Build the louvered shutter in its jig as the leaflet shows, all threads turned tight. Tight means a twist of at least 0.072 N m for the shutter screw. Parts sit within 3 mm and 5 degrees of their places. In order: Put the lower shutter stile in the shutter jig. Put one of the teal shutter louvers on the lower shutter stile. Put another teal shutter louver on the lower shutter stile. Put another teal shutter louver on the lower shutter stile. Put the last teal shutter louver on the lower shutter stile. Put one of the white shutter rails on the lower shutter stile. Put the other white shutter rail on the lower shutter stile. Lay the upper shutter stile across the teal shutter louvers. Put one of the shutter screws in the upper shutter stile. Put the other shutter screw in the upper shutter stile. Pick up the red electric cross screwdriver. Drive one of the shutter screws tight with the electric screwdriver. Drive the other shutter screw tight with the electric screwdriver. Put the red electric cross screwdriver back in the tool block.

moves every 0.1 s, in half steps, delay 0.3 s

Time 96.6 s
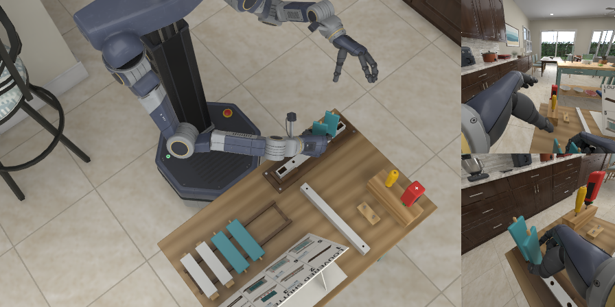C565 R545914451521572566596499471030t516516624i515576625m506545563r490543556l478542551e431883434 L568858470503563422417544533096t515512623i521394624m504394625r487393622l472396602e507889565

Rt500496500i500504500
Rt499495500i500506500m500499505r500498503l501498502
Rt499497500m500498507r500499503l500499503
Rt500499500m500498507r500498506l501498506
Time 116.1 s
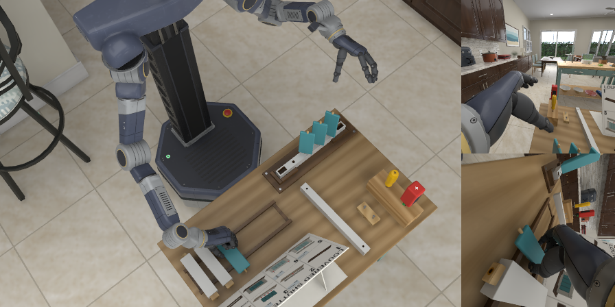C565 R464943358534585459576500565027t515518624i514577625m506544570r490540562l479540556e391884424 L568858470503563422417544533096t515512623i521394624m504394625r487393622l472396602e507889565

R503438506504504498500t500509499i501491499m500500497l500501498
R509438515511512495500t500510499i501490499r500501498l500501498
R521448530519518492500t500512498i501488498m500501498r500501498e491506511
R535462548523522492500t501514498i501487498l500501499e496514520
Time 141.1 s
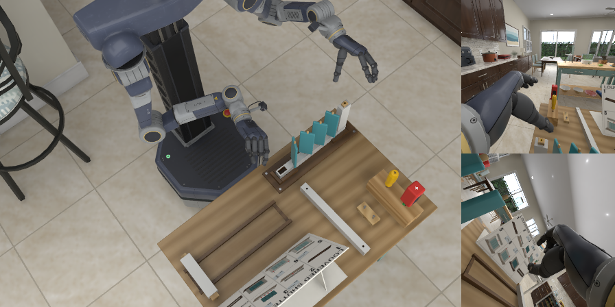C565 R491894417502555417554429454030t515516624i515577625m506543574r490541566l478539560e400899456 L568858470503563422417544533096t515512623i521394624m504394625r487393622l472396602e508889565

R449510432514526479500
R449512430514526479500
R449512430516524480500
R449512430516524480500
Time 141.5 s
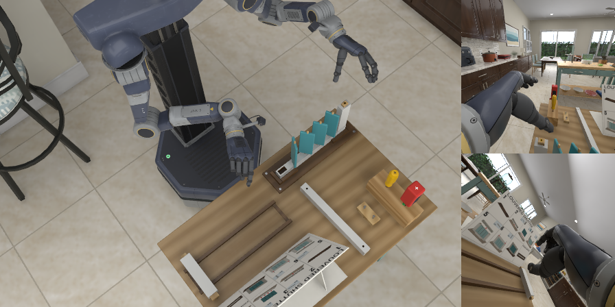C565 R480896402496565424532429437030t515516624i515577625m506543574r490541566l478539560e396900460 L568858470503563422417544533096t515512623i521394624m504394625r487393622l472396602e508889565

R451514431516526480500
R451518431516526480500
R453518431514524479500
R453520431514524479500
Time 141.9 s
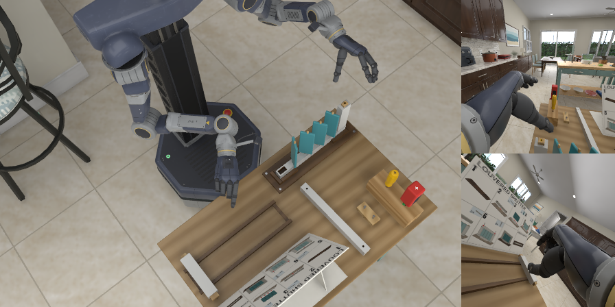C565 R469900386493575434508434425030t515516624i515577625m506543574r490541566l478539560e396900460 L568858470503563422417544533096t515512623i521394624m504394625r487393622l472396602e508889565

R453522431516526480500
R455524433516526480500e503488454
R457524433516524480500
R457526433516524480500
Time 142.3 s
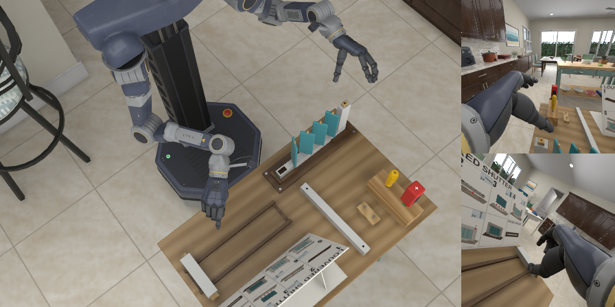C565 R459905371494583444483444419030t515516624i515577625m506543574r490541566l478539560e397899454 L568858470503563422417544533096t515512623i521394624m504394625r487393622l472396602e507889565

R458528435516524480500
R460530440514524479500
R462532442514524479500
R467534446516524480500
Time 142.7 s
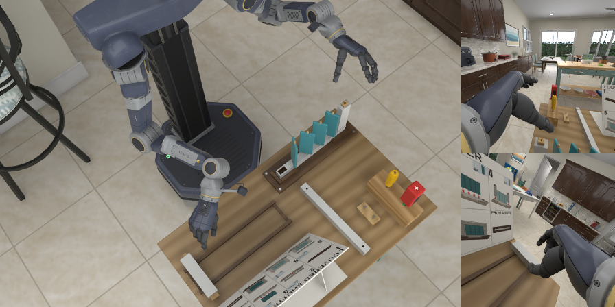C565 R450911356498590456460459418030t515516624i515577625m506543574r490541566l478539560e398896445 L568858470503563422417544533096t515512623i521394624m504394625r487393622l472396602e507889565

R471536451516526480500
R474538457516526480500
R477538466514524479500
R484536476514524481500
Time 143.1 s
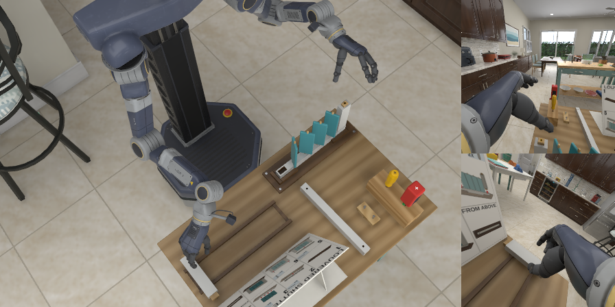C565 R443919344506594467439477424030t515516624i515577625m506543574r490541566l478539560e400893437 L568858470503563422417544533096t515512623i521394624m504394625r487393622l472396602e507889565

R489534485514522483500
R495520493509514489500
hold
R498498502
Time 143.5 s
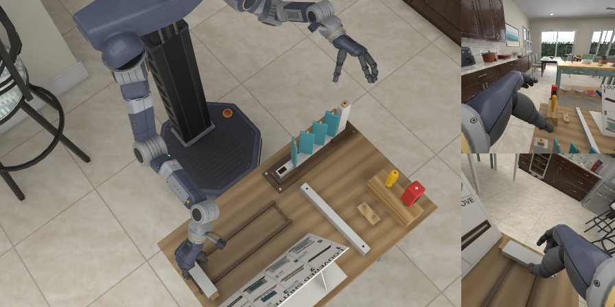C565 R439928337515596477424496435030t515516624i515577625m506543574r490541566l478539560e403889429 L568858470503563422417544533096t515512623i521394624m504394625r487393622l472396602e507889565

hold
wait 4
R502500502
hold
hold
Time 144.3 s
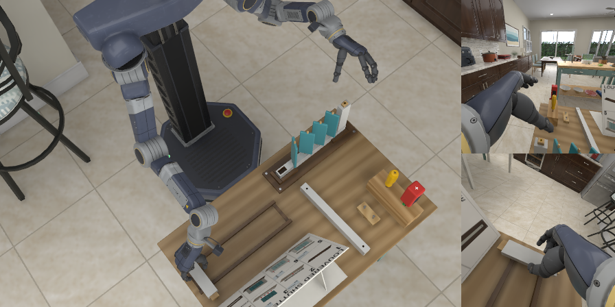C565 R439930336517596479421500438030t515516624i515577625m506543574r490541566l478539560e404887428 L568858470503563422417544533096t515512623i521394624m504394625r487393622l472396602e507889565

R498498502
hold
R498502502
R498514500
R498526500
R498530502
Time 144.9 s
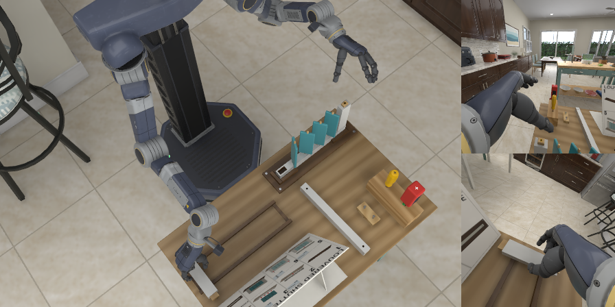C565 R439930337517596479421500438030t515516624i515577625m506543574r490541566l478539560e404887428 L568858470503563422417544533096t515512623i521394624m504394625r487393622l472396602e507889565

R498528502498500498500
R498526500e496500498
R498522500500500500500
R498512502
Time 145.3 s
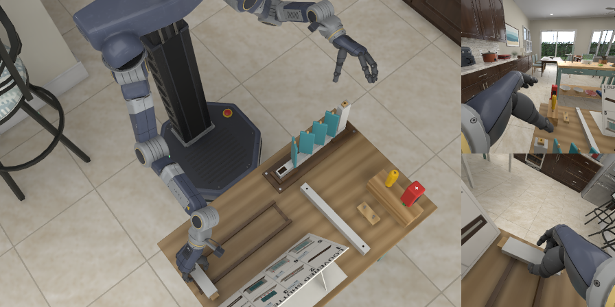C565 R439935337517596479421500438030t515516624i515577625m506543574r490541566l478539560e405888428 L568858470503563422417544533096t515512623i521394624m504394625r487393622l472396602e507889565

hold
hold
hold
Rt500504500i500496500
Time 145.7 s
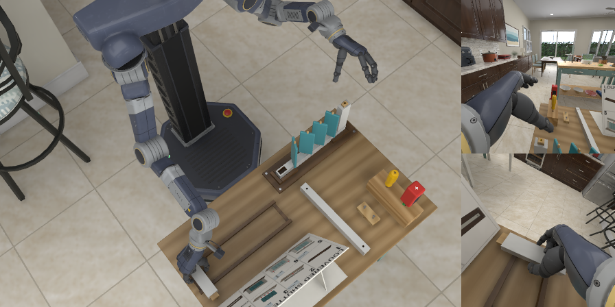C565 R439940336517596478421500438030t515516624i515577625m506543574r490541566l478539560e404888428 L568858470503563422417544533096t515512623i521394624m504394625r487393622l472396602e507889565

Rt500505500i500495500
Rt500505500
Rt500504500i500495500
Rt500501500i499500500
Rt500511498i501488498m500500499r500500498l501500499
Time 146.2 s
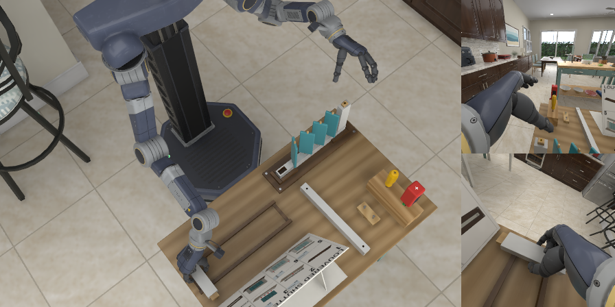C565 R439940337517596478421500438025t515518624i515574625m506543574r490541566l478539560e404888428 L568858470503563422417544533096t515512623i521394624m504394625r487393622l472396602e507889565

Rt502524493i503476493m500500497r500500497l501500497
Rt503533489i505468488
Rt502530490i504470489m500500497r500500497l501500497
Rm500500497r500500497l501500497
Rt503529491i502471490m500500497r500500497
Rt503526492i504474492m500500497r500500497l500500498
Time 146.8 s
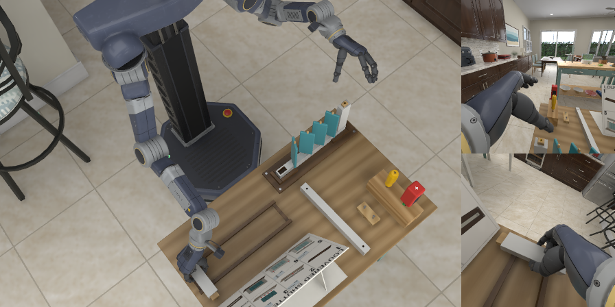C565 R439940337517596478421500438020t515523624i516571625m507543571r490541564l479539557e404888428 L568858470503563422417544533096t515512623i521394624m504394625r487393622l472396602e507889565

Rt503523494i504477494m500500497r500500497l500500498
R500494500t502518496i503482496m500500497
R500470500t502516496i503484496m500500497r500501497l500501498
R500446500500498500500t501514497i502485497m500501498
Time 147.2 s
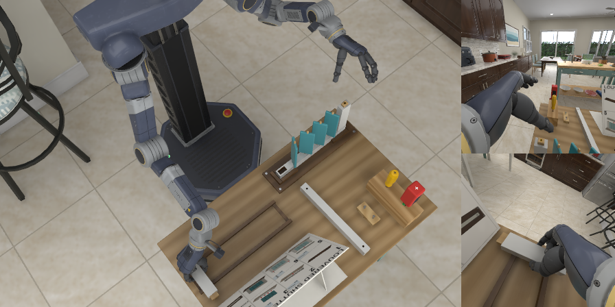C565 R439940337517596478421500438020t515522624i514571625m507543568r490540560l479539554e404888428 L568858470503563422417544533096t515512623i521394624m504394625r487393622l472396602e507889565

R498442502495492506500t501513497i502487497m500501498
R500450504493486511500t501514497i502485496m500501499r499501499l500501499
R506460505490480515500t501516497i502483496m500501499
R510466505488474519500t501519496i502481495r499501499l500501500
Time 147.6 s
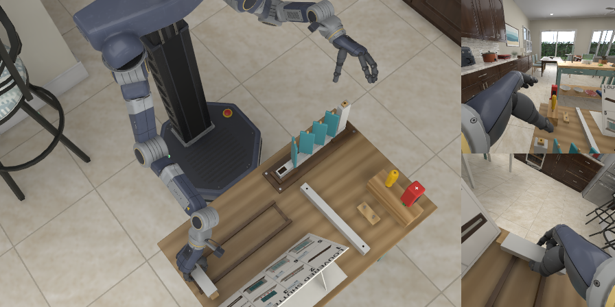C565 R439934336517596478422500438021t515522624i515571625m507543564r491541557l479540552e404888428 L568858470503563422417544533096t515512623i521394624m504394625r487393622l472396602e507889565

R513470507488472521500t502521495i503479495r500502499l500501500
R517470508488472519500
R519470510488472519500i503480495
R519472512486472519500t502519495i502482495
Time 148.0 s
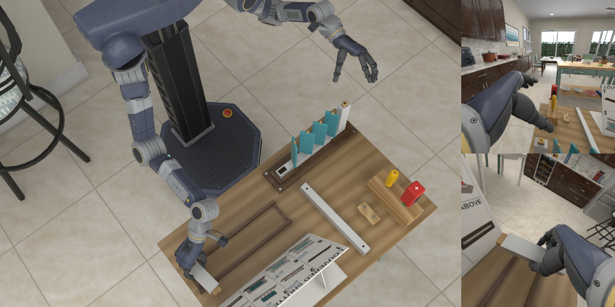C565 R440925337510596474433487427022t515522624i515571625m507545563r490542556l478541551e402889430 L568858470503563422417544533096t515512623i521394624m504394625r487393622l472396602e507889565

R521472514486472519500t502518496i502483495e485506511
R523474514488472521500t502516496i502484496
R523474514486474521500
R524476519486474519500t501518496i501483496
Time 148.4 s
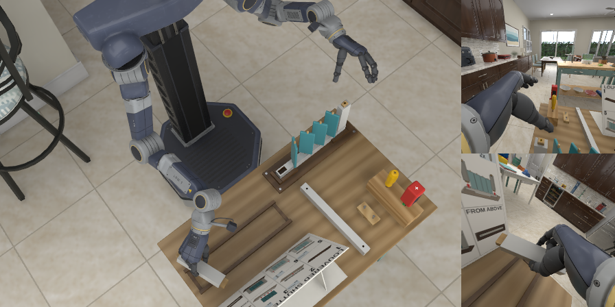C565 R444918338502594466453471417021t515522624i515571626m507545563r490543556l478542551e399891433 L568858470503563422417544533096t515512623i521394624m504394625r487393622l472396602e507889565

R524476521488472519500t501520495i501482495
R524476521486472519500i502481495
R526478521486472519500
R524478523486474519500t501519495i503482495
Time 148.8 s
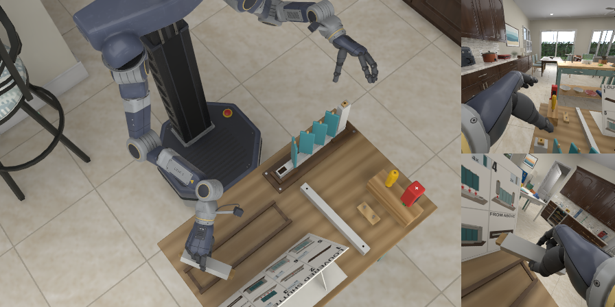C565 R449913341496590456476457413022t515521624i515571625m507545563r490543556l478542551e396893436 L568858470503563422417544533096t515512623i521394624m504394625r487393622l472396602e507889565

R524478525486474519500t501518496
R525480527486472519500
R525482527486472521500
R523482529486474521500t501519495
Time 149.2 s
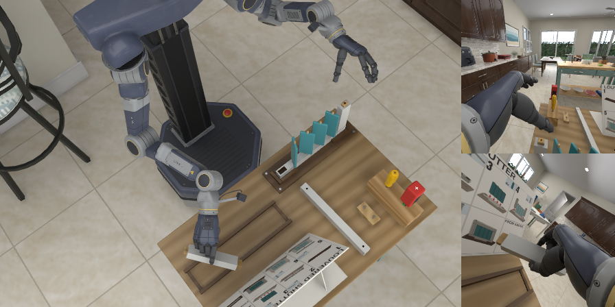C565 R455908346493584446502446416021t515522624i515571625m507545563r490543556l478542551e394895441 L568858470503563422417544533096t515512623i521394624m504394625r487393622l472396602e507889565

R525482531486474519500e486506521
R525484531486472519500e486506523
R523486532486472519500e489506527
R525484535484472516500t501521495i503481495
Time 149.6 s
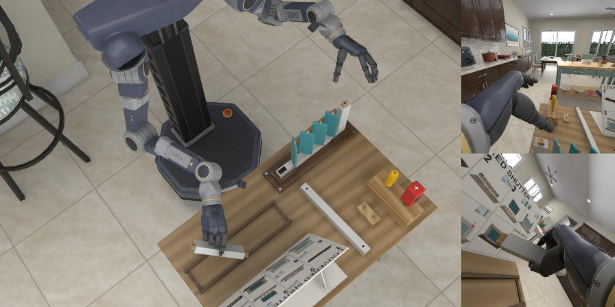C565 R461903351493576436528440425022t515521624i515571625m507545563r490543556l478542551e392896446 L568858470503563422417544533096t515512623i521394624m504394625r487393622l472396602e507889565

R524484537484472516500
R524486537484474518500
R524488539484474518500
R524490543484472518500
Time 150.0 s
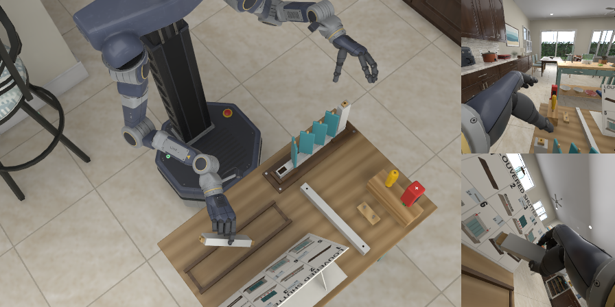C565 R467900358497568427551438440022t515521624i515571625m507545563r490543556l478542551e389898452 L568858470503563422417544533096t515512623i521394624m504394625r487393622l472396602e507889565

R526492545484472518500e500506540
R526490545484474516500e499502532
R525490547484474516500e481498506
R527490551484472518500e458492476
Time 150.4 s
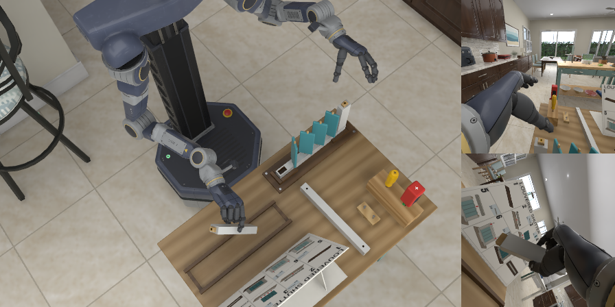C565 R473897366504559419570441461021t515521624i515571625m507545563r490543556l478542551e390900461 L568858470503563422417544533096t515512623i521394624m504394625r487393622l472396602e507889565

R527496553484472518500e450486461
R528500557484472516500
R528500561484472516500
R532500564484474516500
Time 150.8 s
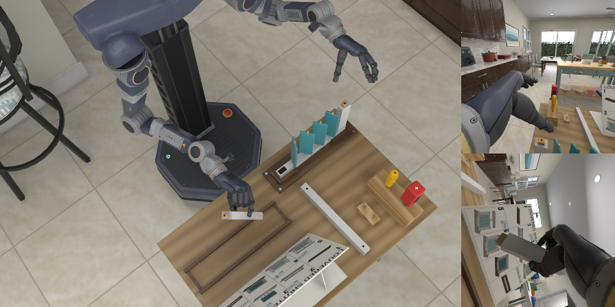C565 R480894376514549414584448484021t515521624i515571625m507545563r490543556l478542551e385899463 L568858470503563422417544533096t515512623i521394624m504394625r487393622l472396602e508889565

R535502566484474516500
R537504570482472516500
R537508574482472516500
R540514578484472518500
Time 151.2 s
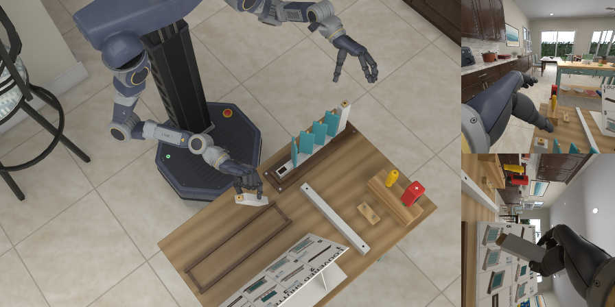C565 R487894389526541413591459508021t515521624i515571625m507545563r490543556l478542551e377896455 L568858470503563422417544533096t515512623i521394624m504394625r487393622l472396602e507889565

R544518583484472518500
R544522583484474516500
R544530581482472516500
R542536577482472516500
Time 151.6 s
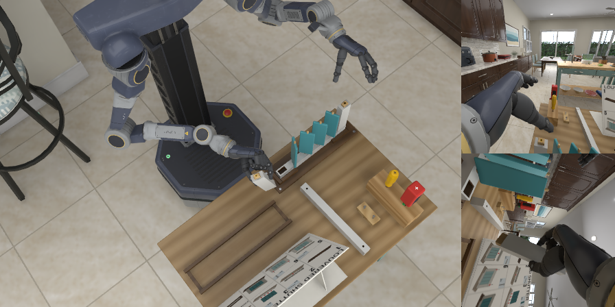C565 R497896406540534415591474532021t515521624i515571625m507545563r490543556l478542551e376893447 L568858470503563422417544533096t515512623i521394624m504394625r487393622l472396602e507889565

R532540558484474514500
R520538538487478513500
R508524519493486507500
hold
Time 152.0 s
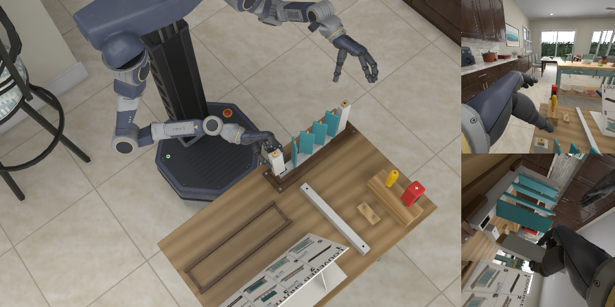C565 R507902424553528420585491553021t515521624i515571625m507545563r490543556l478542551e382893441 L568858470503563422417544533096t515512623i521394624m504394625r487393622l472396602e507889565

hold
hold
hold
R498508498
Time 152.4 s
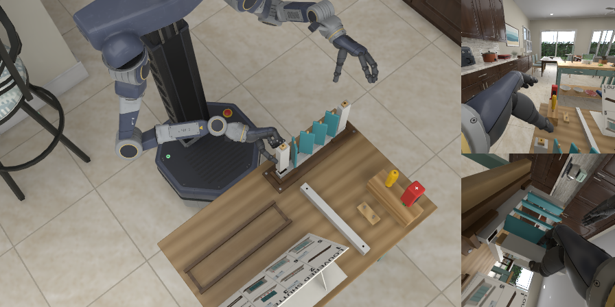C565 R511908429559527424579499562021t515521624i515571625m507545563r490543556l478542551e384892438 L568858470503563422417544533096t515512623i521394624m504394625r487393622l472396602e507889565

R498516498
R498518500
R498516502
R498518502
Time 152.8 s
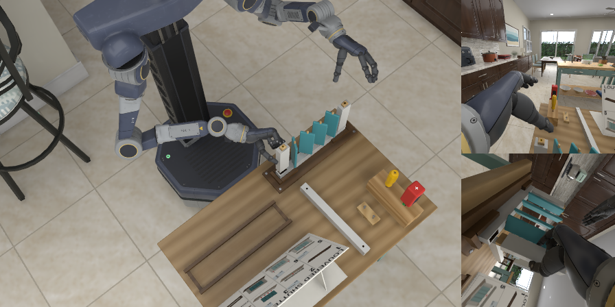C565 R511909429559527424579499562021t515521624i515571625m507545563r490543556l478542551e384892438 L568858470503563422417544533096t515512623i521394624m504394625r487393622l472396602e507889565

R498518502
R498518500t502521495
R498514500
R498508502
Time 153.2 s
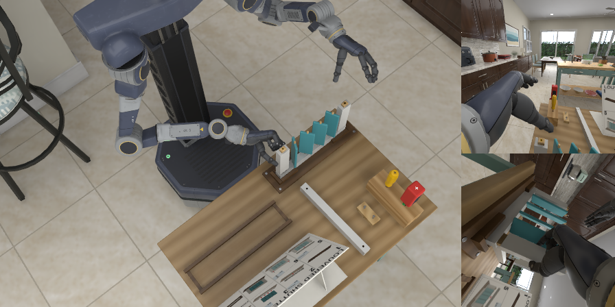C565 R511913429560527424579499562021t515521624i515571625m507545563r490543556l478542551e383894442 L568858470503563422417544533096t515512623i521394624m504394625r487393622l472396602e507889565

hold
hold
hold
R498502500t502510498i501490498
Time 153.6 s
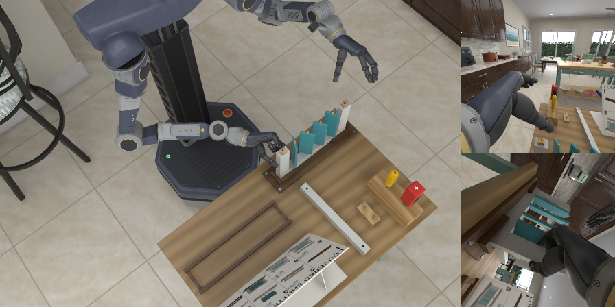C565 R511916429560527424579499562021t515522624i515571625m507545563r490543556l478542551e383895445 L568858470503563422417544533096t515512623i521394624m504394625r487393622l472396602e507889565

Rt501500500i500499500
Rt500498500i500501500
Rt500498500i500503500
Rt500497500i500503500
Rt500496500i500505500m500499503r500499502l500499501
Rt501497500m500499507r500496504l501497503
Rm500498507r500499505l500499504
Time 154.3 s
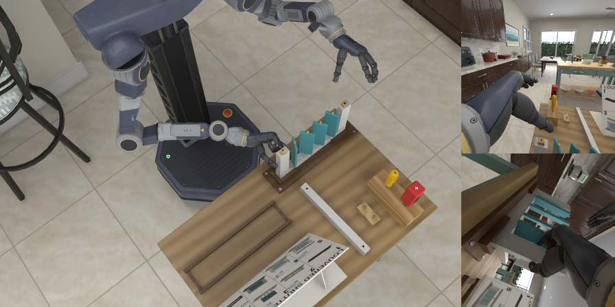C565 R511916429559527424579499562026t514519624i515573625m507545563r490543556l478542551e383895446 L568858470503563422417544533096t515512623i521394624m504394625r487393622l472396602e507889565

Rm500499507r500499503l500499503
Rm500500505r500501505l500501504
Rl501499504
Rl501499504
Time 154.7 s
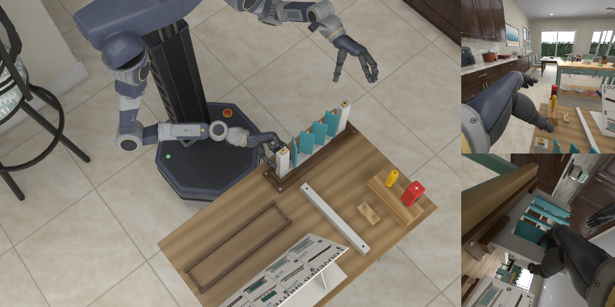C565 R511916429559527424579499562030t515516624i515578625m507543570r490541560l478540554e383895446 L568858470503563422417544533096t515512623i521394624m504394625r487393622l472396602e507889565

Rr500500502
hold
Rm500500501r500499501
Rr500499501
hold
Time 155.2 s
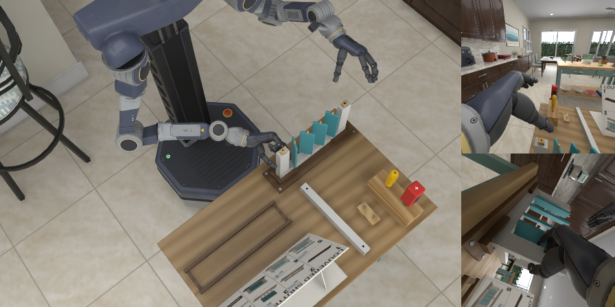C565 R511916429560527424579499562030t515516624i515578625m507543574r490541565l479539559e383895446 L568858470503563422417544533096t515512623i521394624m504394625r487393622l472396602e507889565

R496498500
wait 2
R498500500
hold
R496496504
R486484517
R475468528502500498500e479492490
R469458531509506495500
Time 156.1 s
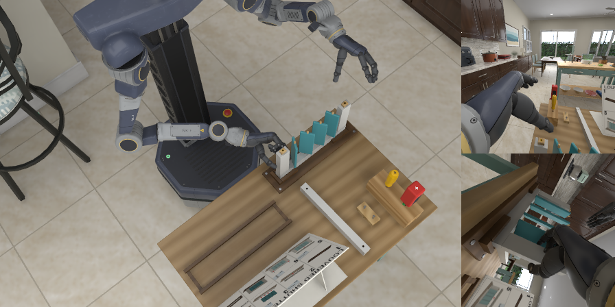C565 R511916429560527424579499562030t515516624i515578625m507543574r490540566l479539559e383895445 L568858470503563422417544533096t515512623i521394624m504394625r487393622l472396602e507889565

R467454525517514492500
R467452513525518491500
R468450499527518489500
R469450485527518489500
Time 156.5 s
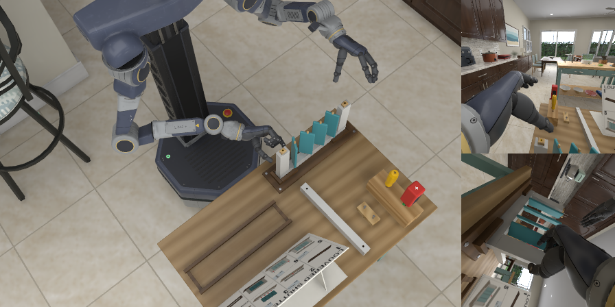C565 R506911433559529424580496560030t515516624i515578625m507543574r490540566l479539559e379894444 L568858470503563422417544533096t515512623i521394624m504394625r487393622l472396602e508889565

R468452475527520489500
R469452469527520489500
R469454465527518487500
R470454461527518487500
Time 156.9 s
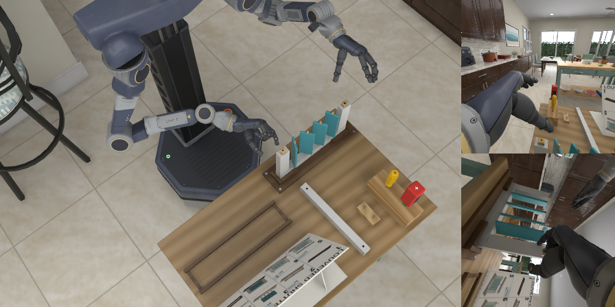C565 R499900434551540424586479547030t515516624i515578625m507543574r490540566l479539559e375892445 L568858470503563422417544533096t515512623i521394624m504394625r487393622l472396602e508889565

R470456457527520487500e493502513
R472458457527520487500e496504516
R472460457527518487500e499502512
R470462455527518487500e499502508
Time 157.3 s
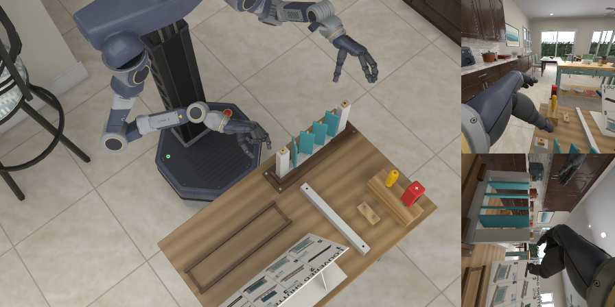C565 R493891426545551427588462528030t515516624i515578625m507543574r490540566l479539559e372891445 L568858470503563422417544533096t515512623i521394624m504394625r487393622l472396602e508889565

R469462453527518487500e501504506
R468462455526516485500e503504506
R468464455526516485500e504504504
R467466452528518485500
